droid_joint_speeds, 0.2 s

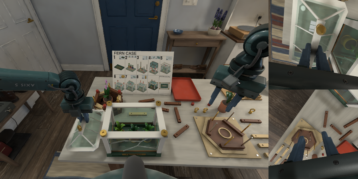R joints 128 63 -124 118 -75 84 87, 388 -286 323, -1 0 -100, 62 78 -1, 40. L joints 100 45 -121 106 -89 66 59, 432 221 169, -2 2 -100, 1 -100 -2, 14. Torso joints 500. Base. Head 0 42. Camera 113 0 634, 74 0 -67, 0 -100 0

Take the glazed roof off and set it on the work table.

[0.00, 0.00, 0.00, 0.00, 0.00, 0.00, 0.00, 0.64, -0.42, -0.22, -0.23, -0.31, -0.28, -0.47, 0.05, 0.92, 0.000, 0.000, 0.000, 0.00, 0.00, 0.00]
